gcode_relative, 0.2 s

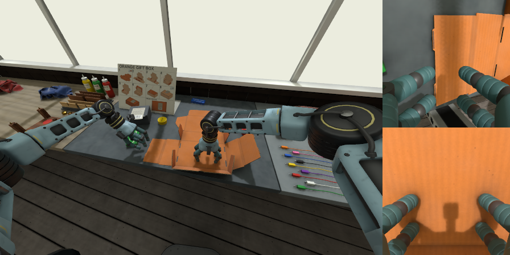R 489 -30 17, 0 0 -100, 0 -100 0, 64, tips 19 -38 131, 19 43 131, -19 42 131, -19 -40 131. L 511 285 58, 0 -53 -85, 0 -85 53, 25, tips 19 21 131, 19 -20 131, -19 -20 131, -19 21 131. Base. Head 6 43. Camera 131 9 537, 73 7 -68, 10 -99 0

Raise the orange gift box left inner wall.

T1 G91 G1 X0.0 Y0.0 Z0.0 A0.0 B0.0 C0.0 S63.2
T2 G91 G1 X-0.2 Y-14.1 Z-25.8 A3.0 B-0.3 C-0.5 S24.8
